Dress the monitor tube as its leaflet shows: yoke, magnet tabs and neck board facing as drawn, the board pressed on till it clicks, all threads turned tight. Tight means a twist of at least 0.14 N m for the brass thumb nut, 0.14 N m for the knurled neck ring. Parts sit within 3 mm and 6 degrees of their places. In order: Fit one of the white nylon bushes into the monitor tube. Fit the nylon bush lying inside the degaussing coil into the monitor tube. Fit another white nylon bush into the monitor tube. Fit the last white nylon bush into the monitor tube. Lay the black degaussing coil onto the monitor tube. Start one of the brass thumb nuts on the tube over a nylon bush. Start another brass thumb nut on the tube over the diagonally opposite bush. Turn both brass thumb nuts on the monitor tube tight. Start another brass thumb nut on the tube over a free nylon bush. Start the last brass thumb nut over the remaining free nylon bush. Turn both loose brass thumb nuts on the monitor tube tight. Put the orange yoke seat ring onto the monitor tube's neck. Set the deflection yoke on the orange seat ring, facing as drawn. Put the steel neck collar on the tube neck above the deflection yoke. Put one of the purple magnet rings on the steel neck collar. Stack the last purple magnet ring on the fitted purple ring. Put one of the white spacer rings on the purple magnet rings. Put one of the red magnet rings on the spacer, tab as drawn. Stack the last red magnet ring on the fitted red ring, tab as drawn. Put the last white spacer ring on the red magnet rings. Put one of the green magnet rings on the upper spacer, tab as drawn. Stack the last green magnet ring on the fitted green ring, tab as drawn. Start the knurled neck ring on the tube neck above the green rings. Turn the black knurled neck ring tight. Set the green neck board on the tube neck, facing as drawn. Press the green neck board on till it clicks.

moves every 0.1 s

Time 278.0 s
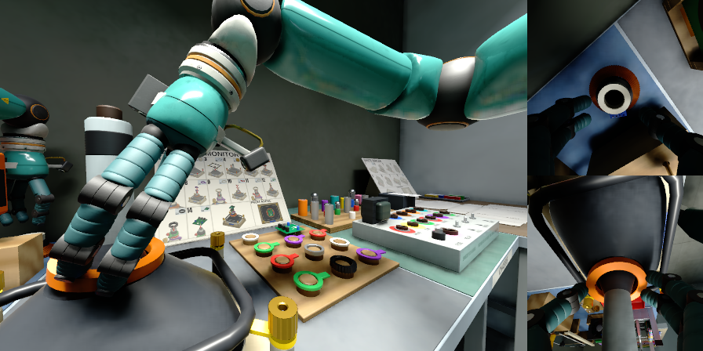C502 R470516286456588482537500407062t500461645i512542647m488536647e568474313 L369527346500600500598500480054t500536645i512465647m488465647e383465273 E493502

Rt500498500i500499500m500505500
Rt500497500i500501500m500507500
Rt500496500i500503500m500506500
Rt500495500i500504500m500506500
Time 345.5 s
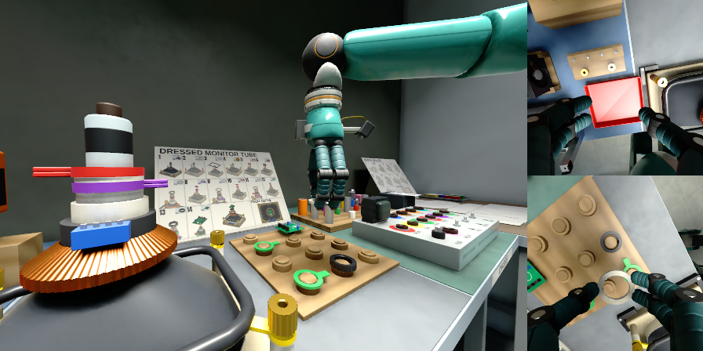C502 R524512324500600500499500400035t500474645i512526647m488526647e596458303 L410492278500600500596500528053t500536645i512466646m488465647e365449222 E493502

R462467464499497500500
R461468465499497500500e468479509
R460469465500497500500
R459470465500496500500
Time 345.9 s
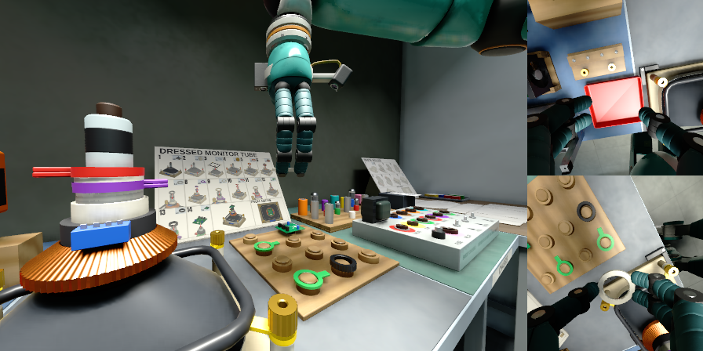C502 R506498308500600501504501400035t500474645i512526647m488526647e582450307 L410492278500600500596500528053t500536645i512466646m488465647e365449222 E493502

R458471465499496500500
R457473466499497500500e454478501
R454476467499497501500e452479498
R453479469500497501500e449482495
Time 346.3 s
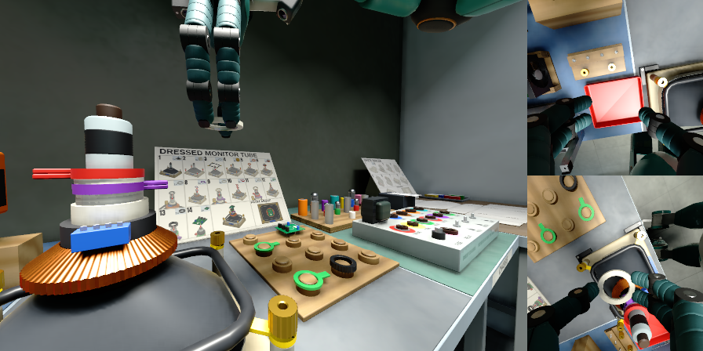C502 R487487294500600500509500400035t500474645i512526647m488526647e562441307 L410492278500600500596500528053t500536645i512466646m488465647e365449221 E493502

R454486473500497500500e451487493
R459494478e456492492
R469501486500499500500e469497494
R479504494500499501500e481499496
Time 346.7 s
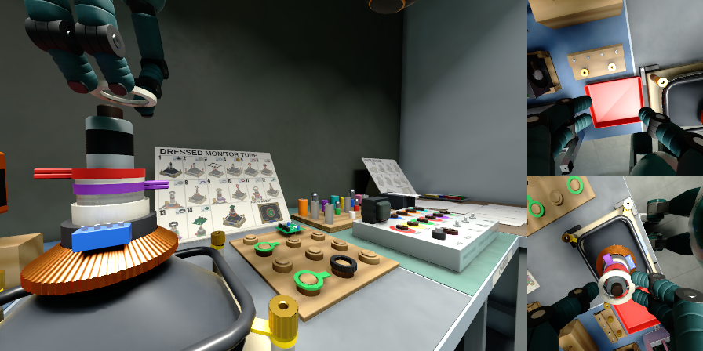C502 R471484286501600500511500401035t500474645i512526647m488526647e543437304 L410492278500600500596500528053t500536645i512466646m488465647e365449221 E493502

R490504498e492502499
hold
hold
hold
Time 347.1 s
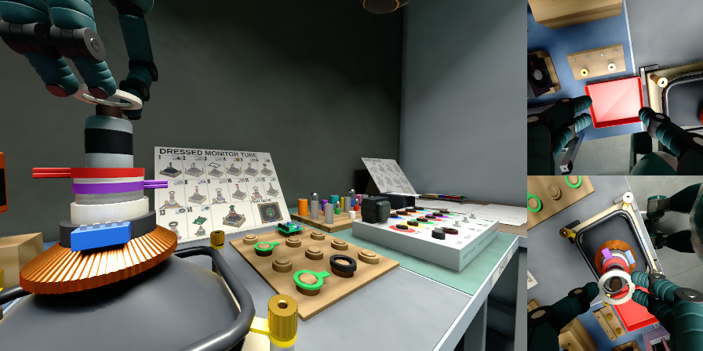C502 R469485285500600500512500401035t500474645i512526647m488526647e540437304 L410492278500600500596500528053t500536645i512466646m488465647e365449221 E493502

R500504501
R499509501
R499512500
R500513500
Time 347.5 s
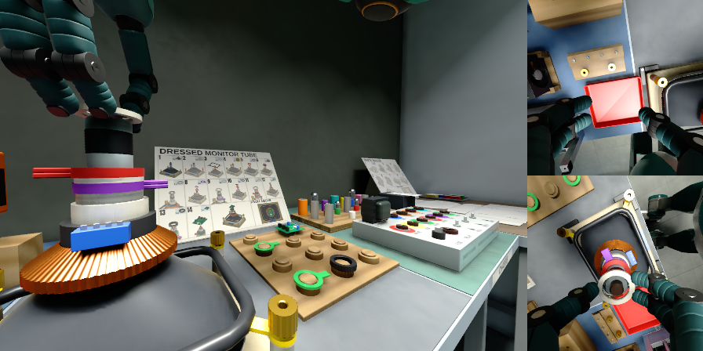C502 R469489285500600500512500401035t500474645i512526647m488526647e540439305 L410492278500600500596500528053t500536645i512466646m488465647e365449221 E493502

R500517500
R500521500
R500519500
R500513500t500506499i500495499m500494499
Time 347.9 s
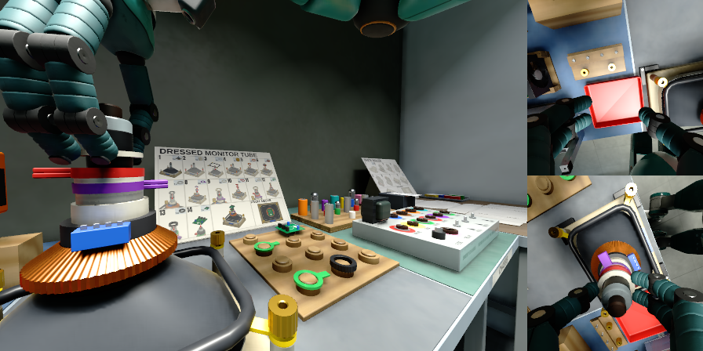C502 R469497285500600500512500401035t500474645i512526647m488526647e540443306 L410492278500600500596500528053t500536645i512466646m488465647e365449221 E493502

R500507500t500502500i500498500m500498500
Rt500499500i500501500m500501500
Rt500498500i500502500m500502500
Rt500497500i500504500m500503500
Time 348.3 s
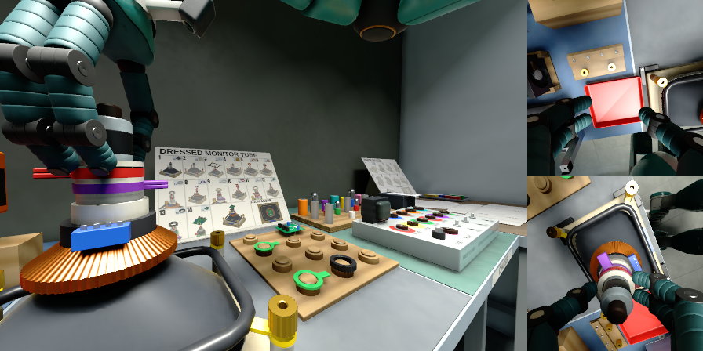C502 R469498285500600500512500401039t500471646i512527647m488528647e540444307 L410492278500600500596500528053t500536645i512466646m488465647e365449221 E493502

Rt500496500i500505500m500504500
hold
hold
hold
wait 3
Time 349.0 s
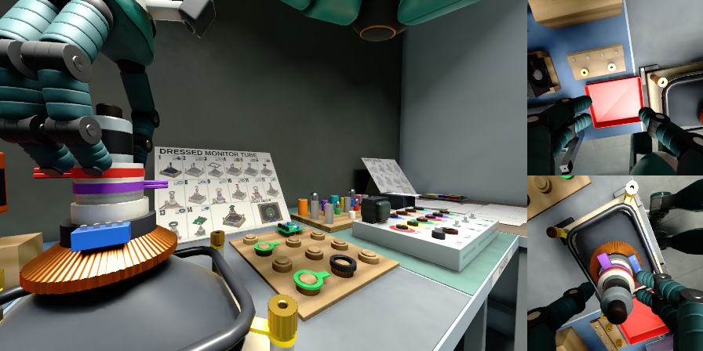C502 R469498285500600500512500401047t500468646i512532647m488531647e540444307 L410492278500600500596500528053t500536645i512466646m488465647e365449221 E493502

R500491500t500498500i500501500m500501500e501491497
R503484500500502500500
R517484497500512500500t500499500
R534490496500524500500
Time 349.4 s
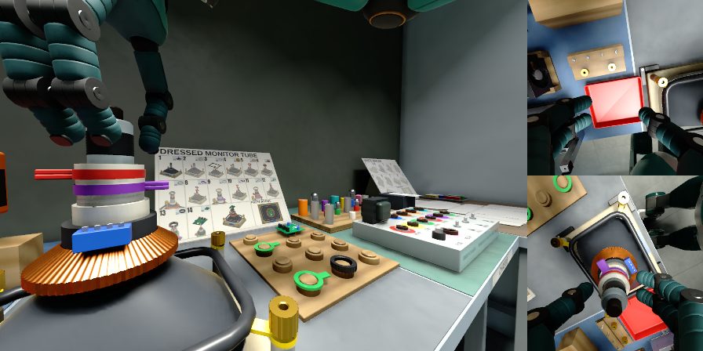C502 R474493285500600500499500400049t500466646i512532647m488532647e544441306 L410493278500600500596500528053t500536645i512466646m488465647e365449221 E493502

R548497498500534500500
R555504502500540500500e556492499
R555512508500542500500e559496496
R553519514500542500500e559503494
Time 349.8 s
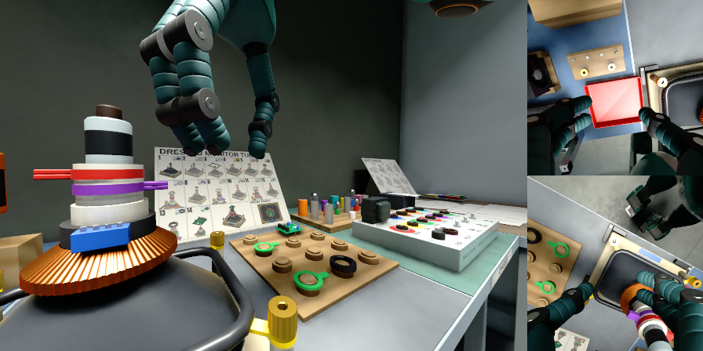C502 R497496286499600501443500418049t500466646i512532647m488532647e566437306 L410492278500600500596500528053t500536645i512466646m488465647e365449221 E493502

R548525520499542500500e554508492
R543530525499542500500
R537534528500541499500
R530537531500541499500
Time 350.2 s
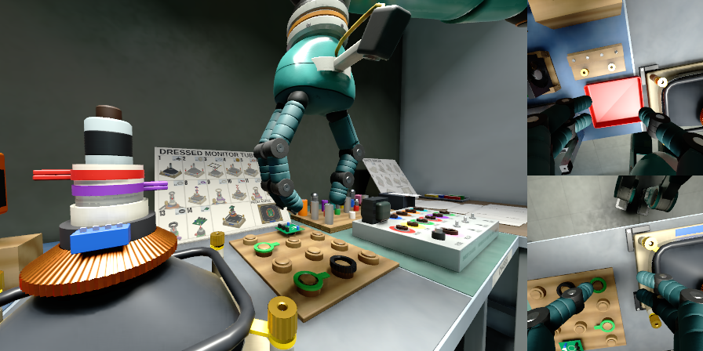C502 R515509297500600500406500467049t500466646i512532647m488532647e588443302 L410492278500600500596500528053t500536645i512466646m488465647e365449221 E493502

R520540535500542500500
R512542536500541500500e509518502
R504540534500537500500
R497534529501531500500
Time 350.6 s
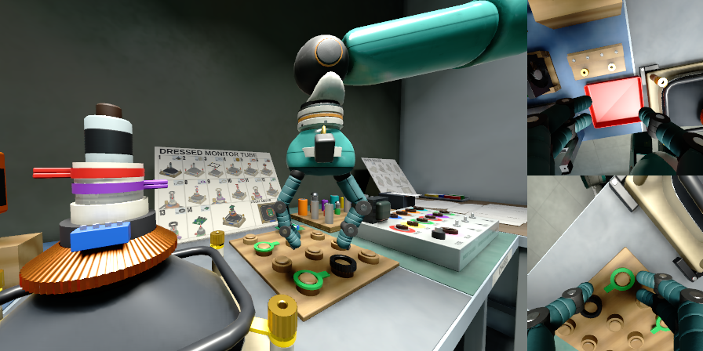C502 R520527312500600499403500525049t500466646i512532647m488532647e593451303 L410492278500600500596500528053t500536645i512466646m488465647e365449221 E493502

R494525521501518500500
R493516514501506500500
R496508507
hold
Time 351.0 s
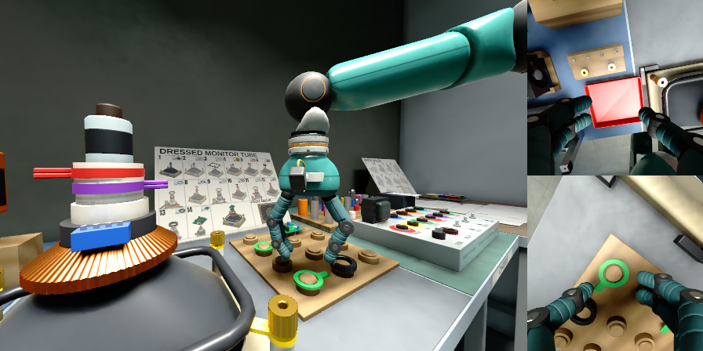C502 R518533317500600500406500535049t500466646i512532647m488532647e589456306 L410492278500600500596500528053t500536645i512466646m488465647e365449221 E493502

hold
hold
R500505499
R500512498
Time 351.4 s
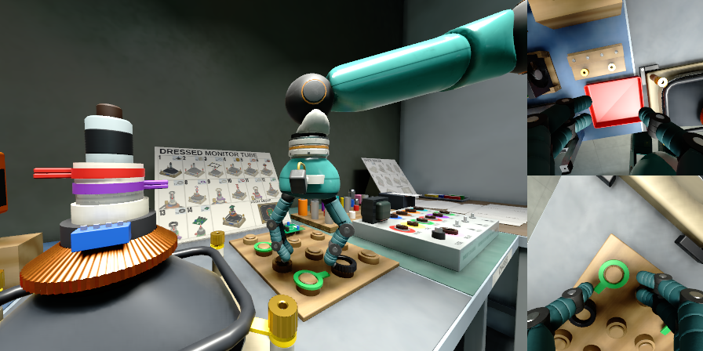C502 R518535317500600500406500535049t500466646i512532647m488532647e589457306 L410492278500600500596500528053t500536645i512466646m488465647e365449221 E493502

R501518498
R501519498
R500515499
R499510500
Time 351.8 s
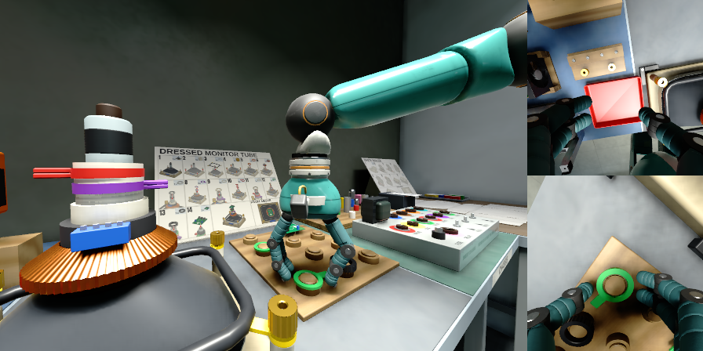C502 R518541316500600500406500535049t500466646i512532647m488532647e589461307 L410492278500600500596500528053t500536645i512466646m488465647e365449221 E493502

R500506500
hold
hold
Rt500505500i500496500m500495500
Ri500495500m500494500
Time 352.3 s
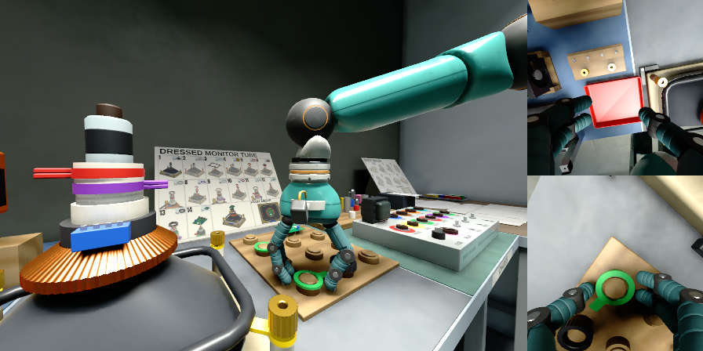C502 R518543316500600500406500535045t500469646i512531647m488530647e588461307 L410492278500600500596500528053t500536645i512466646m488465647e365449221 E493502

Rt500505500i500495500
Rt500505500i500495500m500496500
Rt500503499i500498499m500497499
Rt500506498i500497499m500495498
Ri500497499
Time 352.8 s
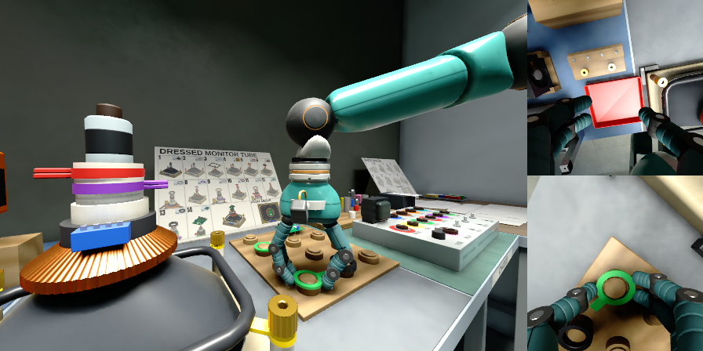C502 R518542316500600500406500535038t500472645i512527646m488527647e588461307 L410492278500600500596500528053t500536645i512466646m488465647e365449221 E493502

Rt500507498i500496499m500494498
Rt500506499m500494499
hold
hold
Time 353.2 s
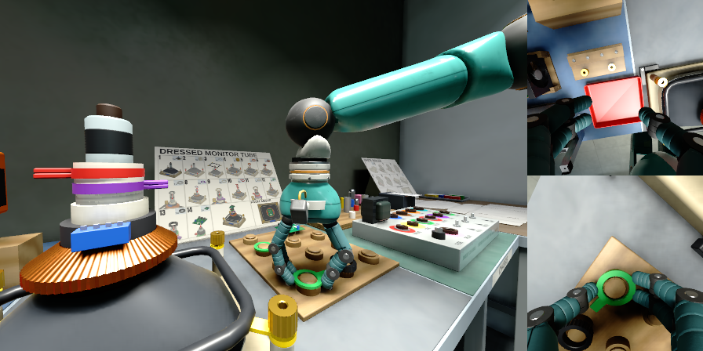C502 R518542316500600500406500535038t500472645i512527646m488527646e588461307 L410492278500600500596500528053t500536645i512466646m488465647e365449221 E493502

R500490500e500492499
R499479499500503500500e501485498
R494466495500512500500e498482497
R486455491500522500500e493477498
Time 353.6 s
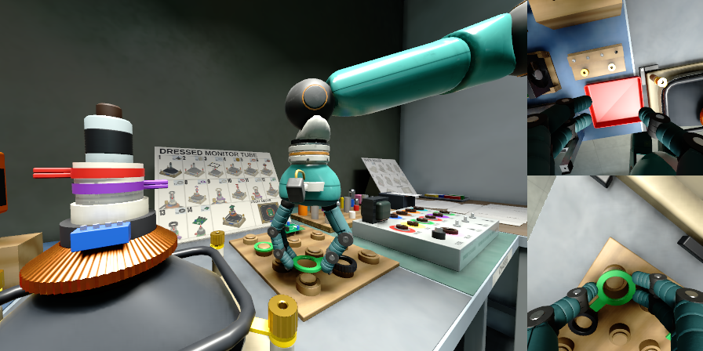C502 R517534316500600501409500542038t500472645i512527646m488527646e588456306 L410492278500600500596500528053t500536645i512466646m488465647e365449221 E493502

R479449486499529500500e485470498
R473446483499532500500
R469447479500533500500
R466449477500533500500t500508498i500495499m500493499
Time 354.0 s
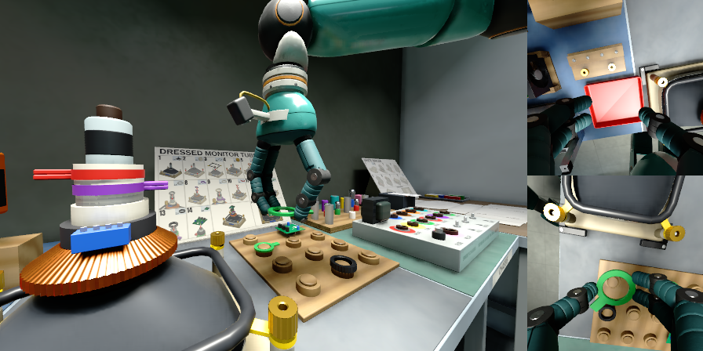C502 R506511309500600500438500578038t500472645i512527646m488527646e580443305 L410492278500600499596500528053t500536645i512466646m488465647e365449221 E493502

R464452476500533500500t500509498i500494499m500492499
R462455475500534500500e463465490
R459459472499534501500m500492498e459465486
R456464471499533501500
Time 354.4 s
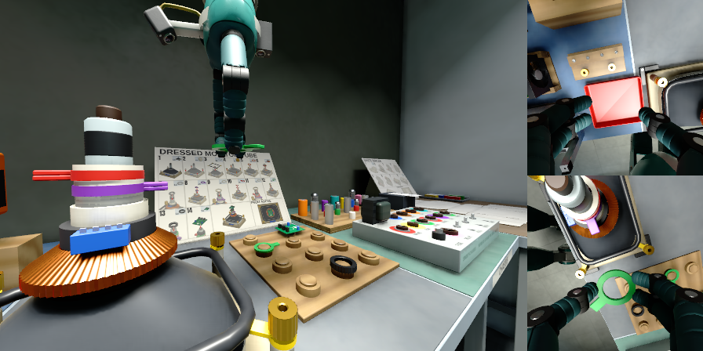C502 R489491298500600500483500599037t500473645i512526646m488527647e563428301 L410493278500600500596500528053t500536645i512466646m488465647e365449221 E493502

R456476471500530500500
R459487473500526500500
R469498480500516501500e468501496
R480504487500506501500e479508502
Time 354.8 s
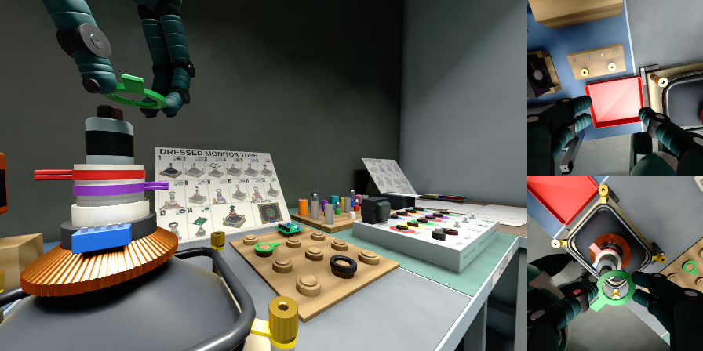C502 R472484287500600500520500598037t500472645i512526646m488526647e546422296 L410492278500600500596500528053t500536645i512466646m488465647e365449222 E493502

R491504494
R497501498
hold
hold
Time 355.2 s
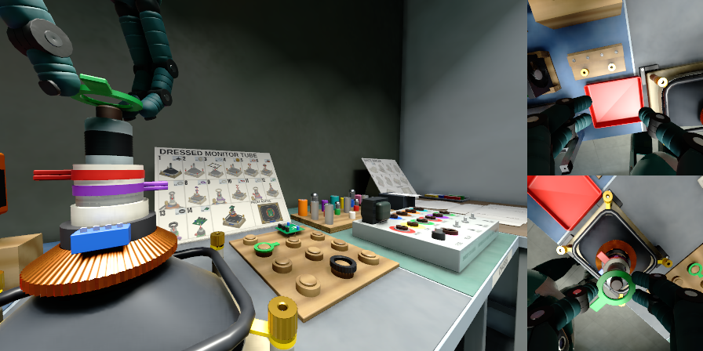C502 R469485285500600500521500598037t500472645i512526646m488526647e543424296 L410492278500600500596500528053t500536645i512466646m488465647e365449221 E493502

R500504501500500498500
R499509501500501497500
R499512501
R500513501
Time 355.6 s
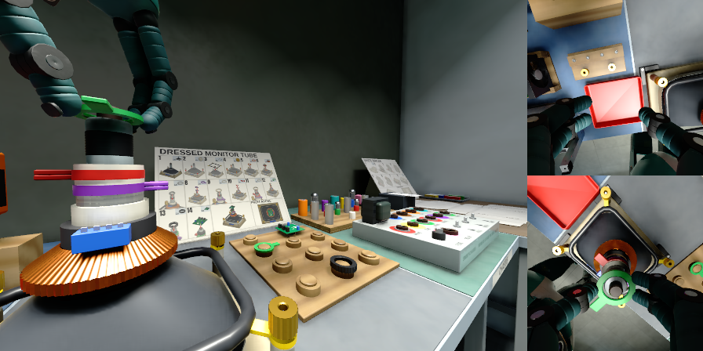C502 R469489285503600500522499598037t500472645i512526646m488526647e541425297 L410493278500600500596500528053t500536645i512466646m488465647e365449221 E493502

R501517500
R500520500
R499517500
R500512500t500507498i500496499m500494498
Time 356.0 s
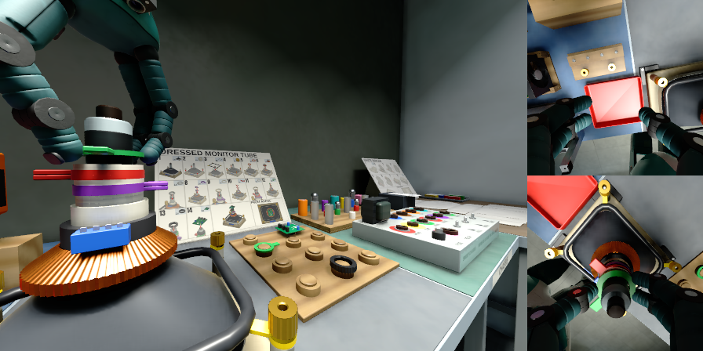C502 R469497285503600500522499598037t500472645i512526646m488526647e540428299 L410493278500600500596500528053t500536645i512466646m488465647e365449221 E493502

R501506500t500502500i500499500m500498500
R500502500t500499500i500501500m500501500
Rt500498500i500502500m500502500
Rt500497500i500503500m500503500
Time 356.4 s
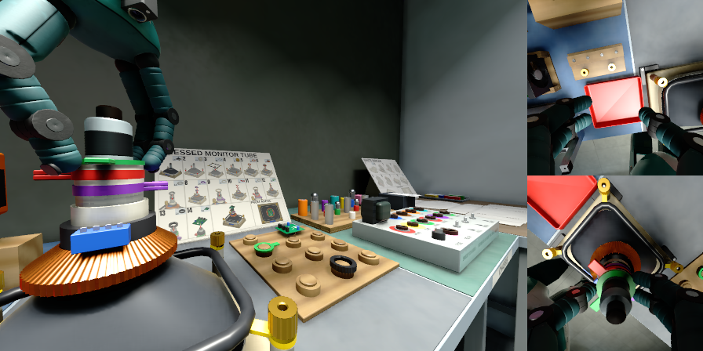C502 R469498285503600500522499598041t500470646i512528646m488528647e540429299 L410492278500600500596500528053t500536645i512466646m488465647e365449221 E493502

Rt500496500i500504500m500504500
Rt500496500i500504500m500504500
hold
Ri500502500
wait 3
R500491500
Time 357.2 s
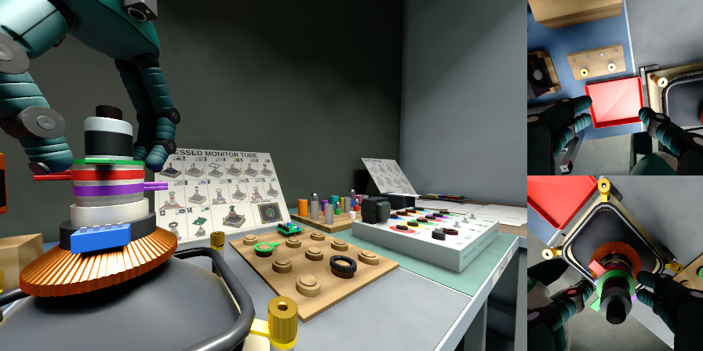C502 R469498285502600500522499598049t500466646i512532646m488533647e540429299 L410492278500600500596500528053t500536645i512466646m488465647e365449221 E493502

R503483501500498500500
R519484504500491500500e520493500
R537490509500482500500e538498505
R547500520500475500500e549509511
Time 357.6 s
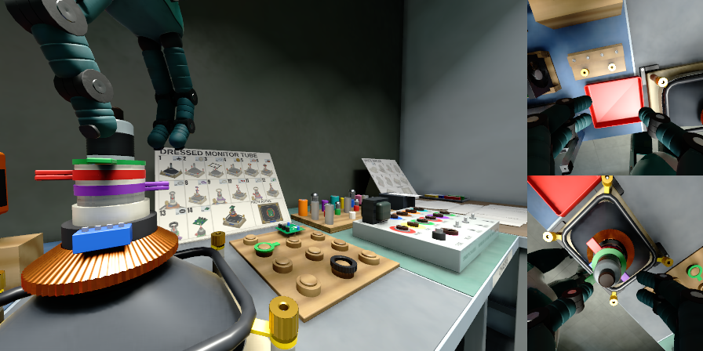C502 R477491287502600500508499600049t500466646i512532646m488533647e549427300 L410492278500600500596500528053t500536645i512466646m488465647e365449221 E493502

R549510531500471500500e552519513
R544518539499470500500e548525512
R537523544499470500500
R530527547500470500500
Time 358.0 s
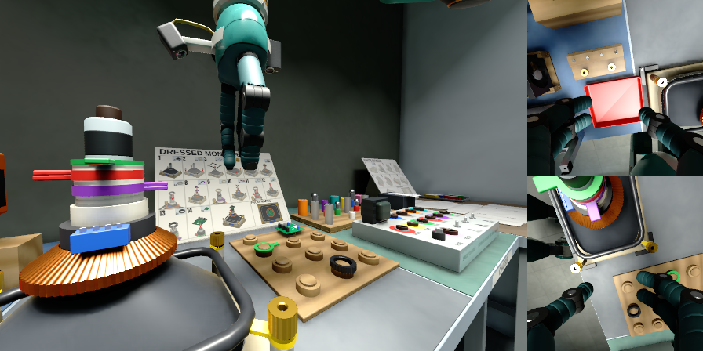C502 R496499303501600500464500593049t500466646i512532646m488533647e570437305 L410492278500600500596500528053t500536645i512466646m488465647e365449221 E493502

R524530548500470500500
R518533549500469500500
R512536550500469500500e507527507
R505538550500469500500e496525508
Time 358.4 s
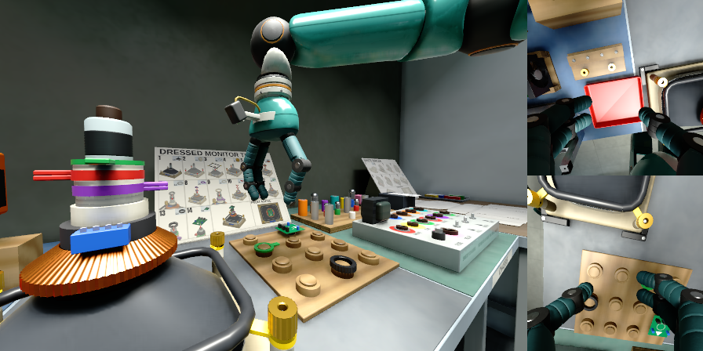C502 R505513324500600500427500568049t500466646i512532646m488533647e577450308 L410492278500600500596500528053t500536645i512466646m488465647e365449221 E493502

R499538547500470500500e488525510
R493536541501473500500
R489532535501477501500
R488524525500486501500
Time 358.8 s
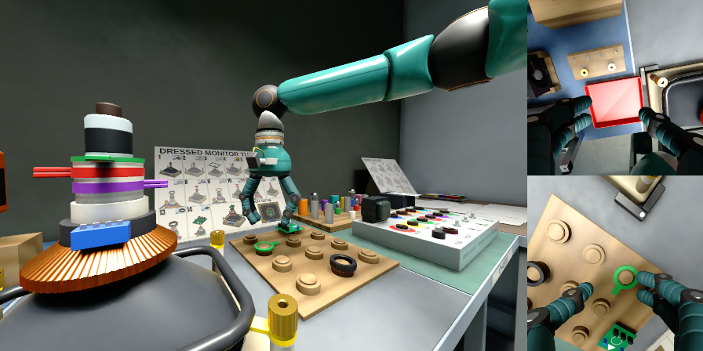C502 R503528343500600499406500534049t500466646i512532646m488533647e570461312 L410492278500600500596500528053t500536645i512466646m488465647e365449221 E493502

R490516515501495500500
R494508506501499500500
R498502501
hold
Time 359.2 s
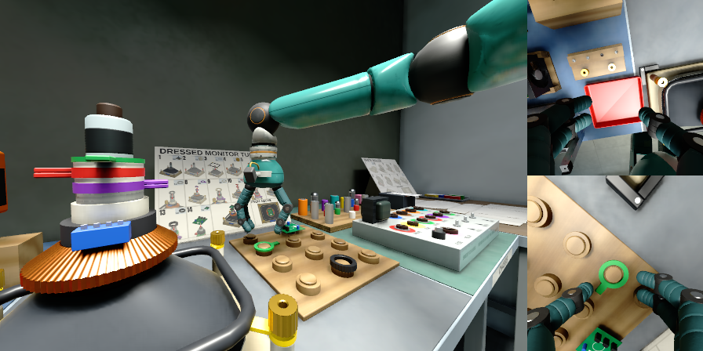C502 R501533347500600500404500530049t500466646i512532646m488533647e566464313 L410492278500600500596500528053t500536645i512466646m488465647e365449221 E493502

hold
R500506500
R501513499
R502518499
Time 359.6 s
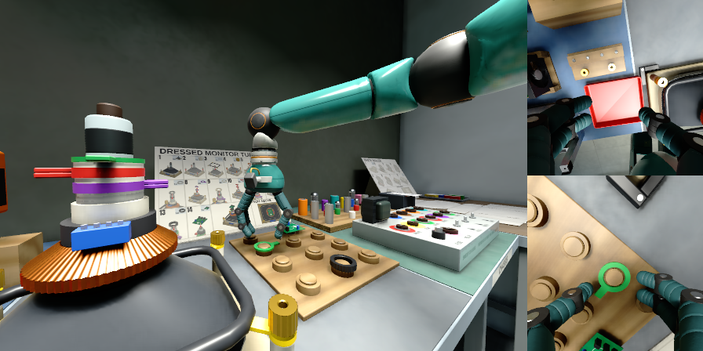C502 R501536346500600500405500530049t500466646i512532646m488533647e566466313 L410492278500600500596500528053t500536645i512466646m488465647e365449221 E493502

R501519499
R500516499
R500510500
R500504500
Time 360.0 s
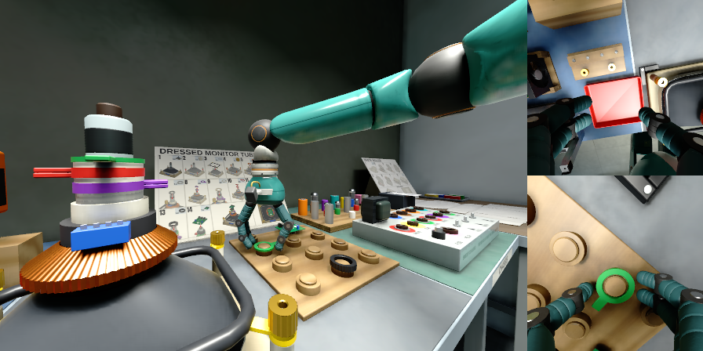C502 R501542346500600500405500530049t500466646i512532646m488533647e567469313 L410492278500600500596500528053t500536645i512466646m488465647e365449221 E493502

R500502500
hold
Rt500505500i500496500m500495500
Ri500495500
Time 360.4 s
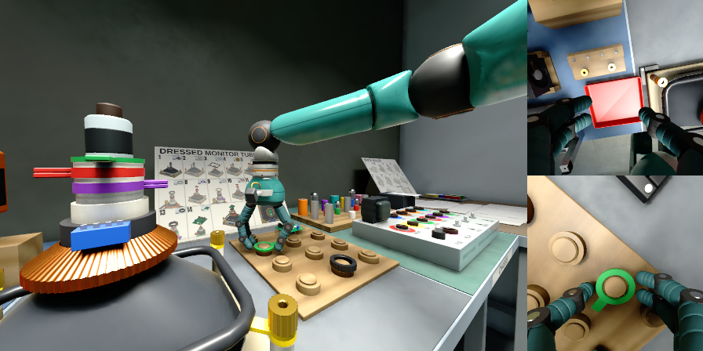C502 R501543346500600500405500530045t500468646i512531646m488531647e567470313 L410492278500600500596500528053t500536645i512466646m488465647e365449221 E493502

Rt500505500i500495500m500495500
Rt500505500i500495500m500495500
Rt500502500i500499500m500498500
Rt500505498i500497499m500497499
Rt500507498i500496499m500496499
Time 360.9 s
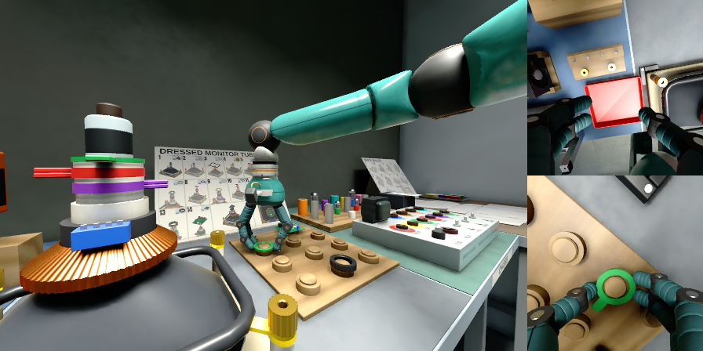C502 R501542346500600500405500530039t500472646i512528647m488527647e566470313 L410492278500600500596500528053t500536645i512466646m488465647e365449221 E493502

Rt500508498i500494499m500494499
hold
Ri500494499
hold
R500498500m500494498
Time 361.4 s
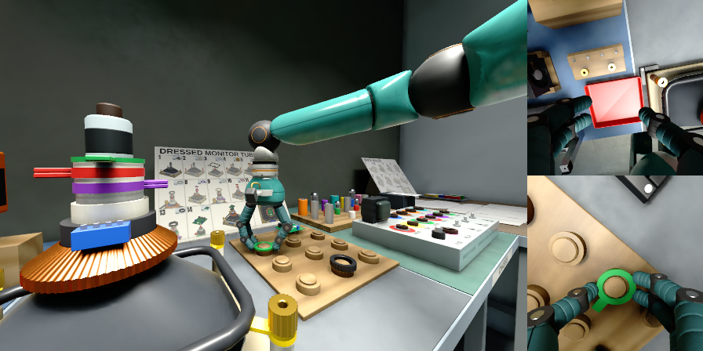C502 R501542346500600500405500530037t500473645i512527647m488526647e566470313 L410492278500600500596500528053t500536645i512466646m488465647e365449221 E493502

R500491500e501492499
R499482497500502500500e500485499
R494471488500511500500t500508498i500493498e499482499
R488464477500520500500e499479498
